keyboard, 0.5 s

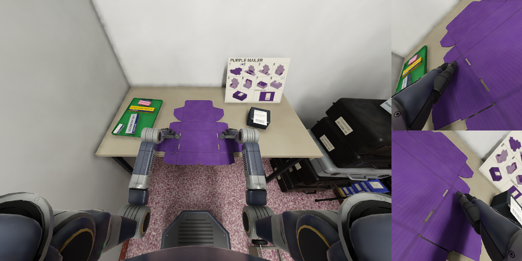R 206 660 409, 0 100 -10, 1 10 100, 30, tips 56 104 75, 27 143 97, 4 154 101, -18 145 98, -40 122 87. L -170 661 412, 0 100 -9, -1 -9 -100, 30, tips 55 -104 75, 27 -143 97, 4 -155 100, -18 -145 97, -40 -124 85. Base. Head 0 52. Camera 1459, 0 79 61, 100 0 0

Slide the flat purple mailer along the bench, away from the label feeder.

R> a13 s54 x1 middle 0 0 1 L> a13 s55 x2 middle 0 1 1
